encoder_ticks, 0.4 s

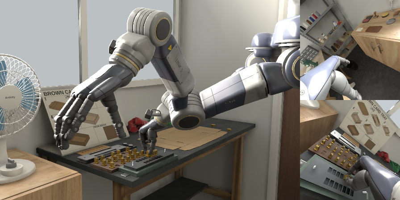R joints 31 52 -84 95 15 -100 88, 509 -141 51, -1 0 -100, 82 -57 0, 1, tips 15 35 124, 16 56 125, 7 45 63, -10 43 56, -22 42 51. L joints -4 70 48 89 -47 -95 -22, 522 456 263, 0 0 -100, -77 -64 0, 96, tips 15 12 123, 21 -106 124, 4 -106 125, -13 -107 122, -28 -104 102. Torso joints 569. Base. Camera 337 976 406, 15 -98 -13, -99 -15 1
2402,2638,1096,3133,2216,916,3052,1,15,35,124,16,56,125,7,45,63,-10,43,56,-22,42,51,2004,2844,2592,3066,1516,968,1800,96,15,12,123,21,-106,124,4,-106,125,-13,-107,122,-28,-104,102,569,0,0,2048

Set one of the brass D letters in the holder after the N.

2405,2633,1090,3130,2212,925,3048,0,16,46,120,18,46,121,7,45,63,-10,43,56,-22,42,50,2004,2844,2592,3066,1516,968,1800,96,15,12,123,21,-106,124,4,-106,125,-13,-107,122,-28,-104,102,569,0,0,2048
